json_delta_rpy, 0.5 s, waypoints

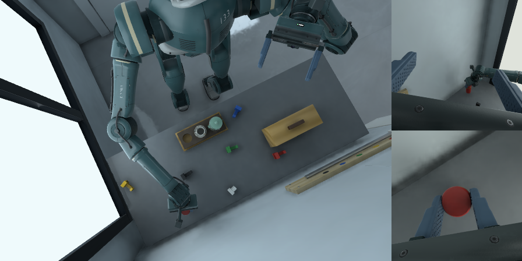R 677 -278 93, 42 -8 -90, -20 -98 0, 38. L 359 123 577, 76 -64 -7, -64 -74 -20, 110. Base. Camera 504 -159 1213, -11 3 -99, 33 94 -1

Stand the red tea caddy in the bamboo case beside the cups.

{"right": {"position": {"x": -80.3, "y": 29.4, "z": 62.5}, "rotation": {"roll": 0.0, "pitch": -0.2, "yaw": -9.6}, "grip": 0.00}, "left": {"position": {"x": 0.0, "y": 0.1, "z": 0.1}}, "base": {"forward": -0.1, "left": -0.1, "turn_left": 0.0}}
